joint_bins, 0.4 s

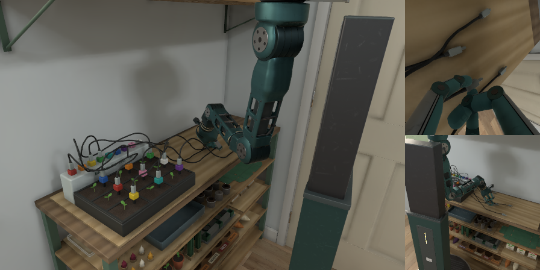R joints 37 2 104 5 -73 104, 370 -307 903, -9 -63 -77, -86 -34 37, 15, tips 0 -10 154, -18 -11 99, -14 8 151. Torso joints 774. Base. Camera -101 779 1476, 41 -82 -41, -89 -46 3

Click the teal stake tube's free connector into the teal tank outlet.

136 138 191 147 73 148 21 128 128 128 128 128 128 128 128 128 128 128 128 128
